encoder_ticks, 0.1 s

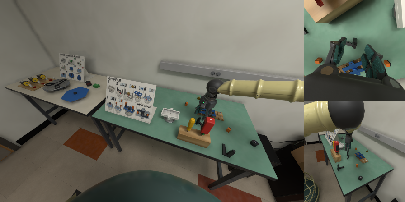R joints 118 45 54 113 103 69 -72, 681 -194 114, 0 0 -100, 75 66 0, 54. Torso joints 602. Base. Camera 131 21 658, 72 20 -66, 26 -97 0
3386,2557,2667,3337,3216,2831,1234,54,602,0,0,2048

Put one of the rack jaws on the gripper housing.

3383,2557,2665,3337,3213,2828,1235,54,602,0,0,2048
